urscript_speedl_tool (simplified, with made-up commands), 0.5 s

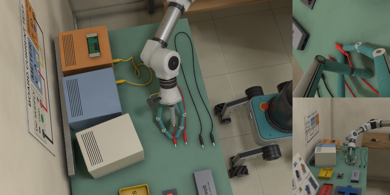R 70 1334 379, 11 73 -68, -11 69 72, 37, tips 0 53 155, 10 5 201, -9 4 201. Camera 1351, -2 93 37, 100 2 0

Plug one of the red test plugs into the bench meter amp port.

speedl(in_tool([0.016, -0.046, -0.086, 0.00, 0.29, 0.31]), a=5)
rq_move(223)
set_thumb([0.000, 0.000, 0.000])
set_index([0.000, 0.000, 0.000])
set_middle([0.000, 0.000, 0.000])
